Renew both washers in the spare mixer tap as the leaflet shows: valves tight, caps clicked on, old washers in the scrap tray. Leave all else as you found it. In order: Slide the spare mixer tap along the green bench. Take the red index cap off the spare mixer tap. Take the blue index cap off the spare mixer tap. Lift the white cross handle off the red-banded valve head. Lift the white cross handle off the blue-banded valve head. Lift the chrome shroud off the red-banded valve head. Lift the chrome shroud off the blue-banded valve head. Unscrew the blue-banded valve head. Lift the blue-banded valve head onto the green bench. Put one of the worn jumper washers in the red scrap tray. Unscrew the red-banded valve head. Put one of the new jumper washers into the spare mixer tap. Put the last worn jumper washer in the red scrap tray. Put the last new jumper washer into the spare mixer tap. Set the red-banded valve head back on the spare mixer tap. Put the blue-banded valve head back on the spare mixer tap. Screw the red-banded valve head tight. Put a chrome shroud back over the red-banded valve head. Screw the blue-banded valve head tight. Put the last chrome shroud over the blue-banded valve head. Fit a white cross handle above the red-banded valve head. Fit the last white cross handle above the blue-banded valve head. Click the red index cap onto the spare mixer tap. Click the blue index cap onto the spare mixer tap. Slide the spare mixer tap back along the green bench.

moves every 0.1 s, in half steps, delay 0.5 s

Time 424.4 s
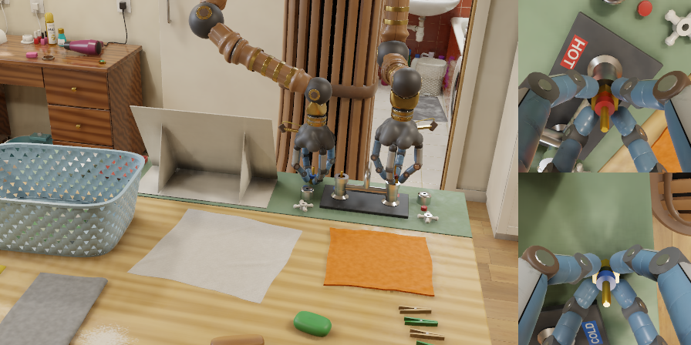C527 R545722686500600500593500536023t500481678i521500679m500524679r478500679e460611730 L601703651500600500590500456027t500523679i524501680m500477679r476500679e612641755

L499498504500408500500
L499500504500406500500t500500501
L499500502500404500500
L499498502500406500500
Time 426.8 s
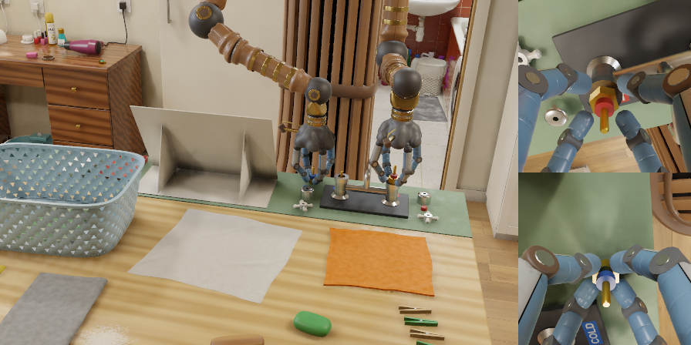C527 R545722686500600500593500536023t500481678i521500679m500524679r477501679e460611730 L601703651500600500406500465043t500531679i531500678m500469679r469500679e612641755

Rt501514492
Rt501514492
Rt501514492 L499498502500500500500
Rt501514492
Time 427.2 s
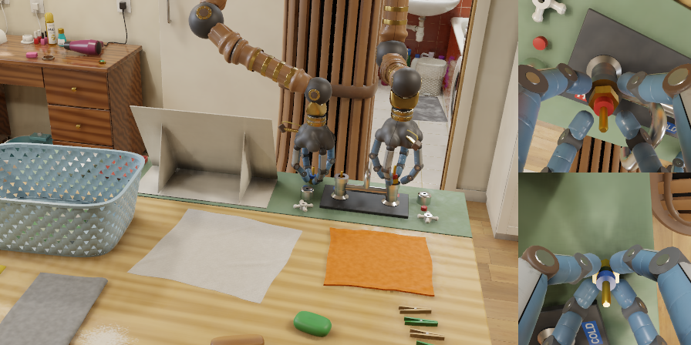C527 R545722686500600500593500536023t500481678i521500679m500524679r477501679e460611730 L601703651500600500454500411043t500531679i531500678m500469679r469500679e611641755

Rt501514492 Lt500498500m500502500r502500500
Rt501514492 Lt500494500i496500501m500505500r506500500
Rt501514492 L500498503500502500500
Rt501514492 Lt500494500i495500500m500505500r506500500
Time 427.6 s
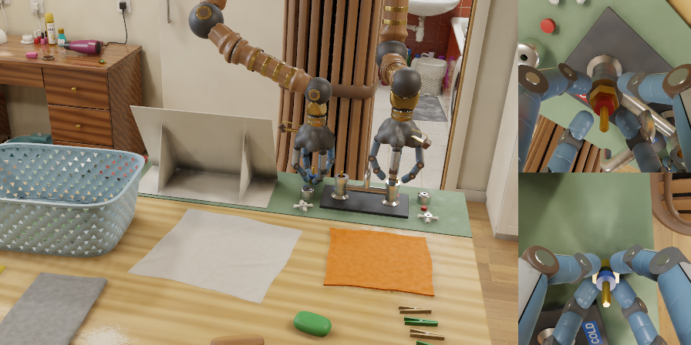C527 R545722686500600500593500536023t500481678i521500679m500524679r477501679e460611730 L601703651500600500471500404043t500531679i531500678m500469679r469500679e611641755

Rt501514492 L499498502500502500500t500494500i494500500m500505500r506500500
Rt501514492 Lt500494500i494500500m500505500r506500500
Rt501514492 L500500503498504499500t500500499i494500500m500502500r506500500
Rt501514492 L500500503498516499500i494500499m500501499r502500499
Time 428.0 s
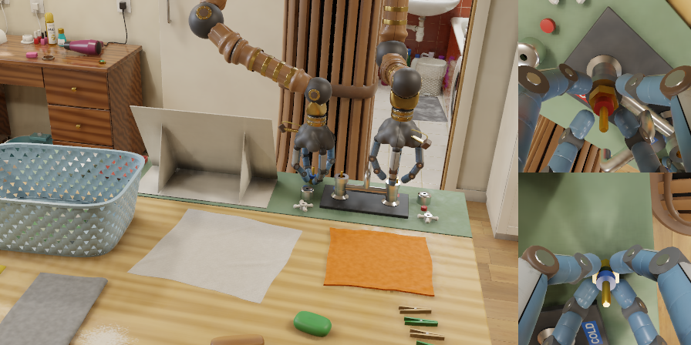C527 R545722686500600500593500536023t500481678i521500679m500524679r477501679e460611730 L601703651500600500471500404037t500528679i530500679m500471679r472500679e611641755

Rt501514492 L500500503500532500500t500496498i497500498m500504498r504500498
Rt501514492 L500500503500554500500t500488495i487500493m501514493r514499492
Rt501514492 L499500502500576500500t500482492i478500487m501524487r524499486
Rt501514492 L500498503500588500500t500480490i473501484m501528484r529499483
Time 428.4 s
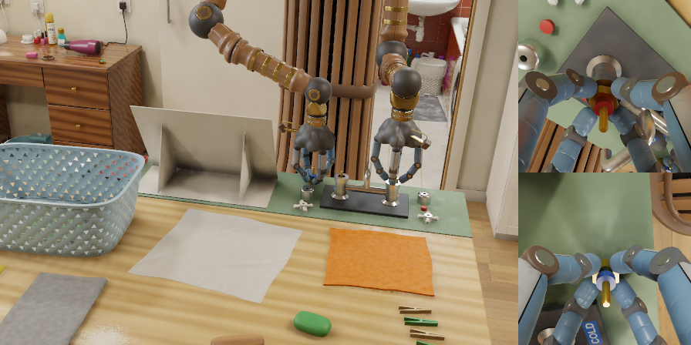C527 R545722686500600500593500536023t500481678i521500679m500524679r477501679e460611730 L601703651500600500470500405028t500523680i524500679m500475680r478500680e611641755

Rt501514492 L500498503500592500500
Rt501514492 L500498503500592500500r528498483
Rt501514492m502478488 L500498503500592500500r528497483
Rt502514492 L500498503500594500500i474503484
